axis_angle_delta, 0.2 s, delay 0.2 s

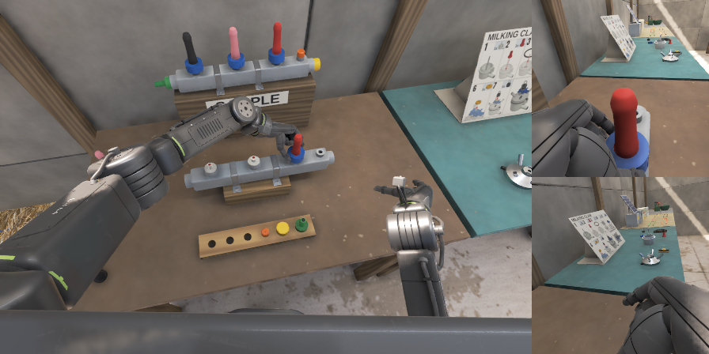R 431 -311 185, 73 16 -67, 21 -98 0, 60, tips 13 -11 103, 13 88 104, 5 37 62, -9 33 55, -18 32 51. L 560 -73 139, -42 -41 -81, -69 73 -1, 25, tips 16 -15 105, 11 -68 104, 5 -38 53, -8 -36 47, -18 -35 43. Base. Head 1 58. Camera 122 1 711, 53 1 -85, 1 -100 0

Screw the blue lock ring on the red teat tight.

right position: 0.0 0.0 0.0; gripper: 6.0; thumb: 0.0 0.0 0.0; index: 0.0 0.1 0.0; middle: 0.0 -0.1 0.0; ring: 0.0 0.0 0.0; little: 0.0 0.0 0.0
left position: -0.2 -0.1 0.4; rotation: 0.07 0.06 -1.00 1.1; gripper: 1.3; thumb: 0.0 0.1 0.0; index: 0.0 0.0 0.0; middle: 0.0 0.0 0.0; ring: 0.0 0.0 0.0; little: 0.0 0.0 0.0
base: 0.0 0.0 0.0
